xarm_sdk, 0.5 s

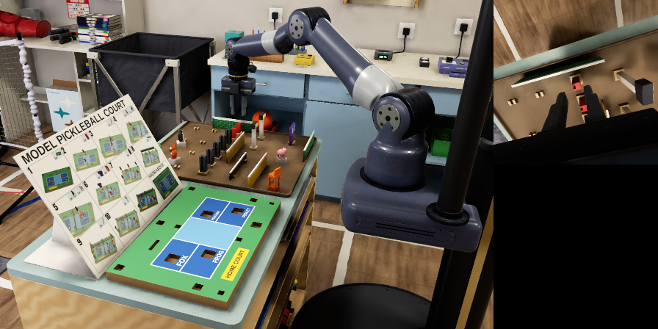R 593 -369 93, 0 0 -100, -100 2 0, 28. Base. Camera 120 1118 656, 25 -86 -44, -96 -29 1
arm.set_servo_cartesian([593.1, -369.1, 93.0, 179.8, 0.0, -91.1])
arm.set_gripper_position(213)
base.move(0.0, 0.0, 0.0)

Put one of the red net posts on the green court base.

arm.set_servo_cartesian([593.9, -369.6, 81.0, 179.8, 0.0, -91.2])
